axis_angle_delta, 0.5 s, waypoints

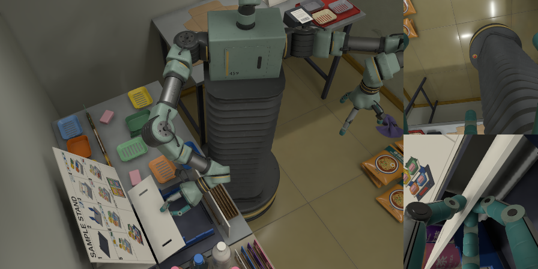R 559 -322 153, 40 -86 -32, -14 29 -95, 2, tips 0 -14 146, 6 3 146, -5 3 146. L 344 361 378, 0 0 -100, 72 -70 -1, 142, tips 0 82 147, 71 -41 147, -71 -41 147. Base. Camera 1125 -155 1419, -58 -2 -82, 3 100 -4

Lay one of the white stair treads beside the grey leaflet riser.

right position: 1.6 -2.8 -2.7; rotation: -0.05 0.18 -0.98 4.2; gripper: 0.0; thumb: 0.0 1.3 -0.7; index: -1.5 -0.9 -1.0; middle: 1.6 -0.9 -1.1
left position: 0.0 0.0 0.0
base: 0.0 0.0 0.0
